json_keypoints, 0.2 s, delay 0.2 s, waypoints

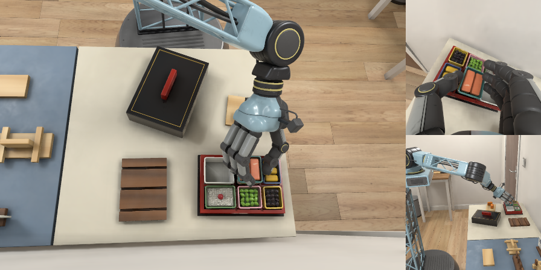R 834 102 80, 75 -14 -65, 8 -95 30, 42, tips 0 -35 176, 30 31 178, 0 30 178, -30 34 179. Camera 939 -83 703, -31 12 -94, 16 98 7
{"arm": {"points": [744.5, 119.1, 158.2, 831.5, 131.4, 70.7, 836.6, 72.5, 89.5], "thumb": [0.0, -34.9, 175.7], "index": [30.3, 30.7, 178.0], "middle": [0.0, 30.5, 177.9], "ring": [-30.3, 34.4, 178.6]}}

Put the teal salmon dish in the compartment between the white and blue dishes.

{"arm": {"points": [744.3, 119.3, 155.2, 831.3, 130.3, 68.1, 836.2, 73.8, 86.2], "thumb": [0.0, -32.1, 175.1], "index": [30.3, 30.7, 177.2], "middle": [0.0, 30.4, 178.0], "ring": [-30.3, 30.6, 178.0]}}
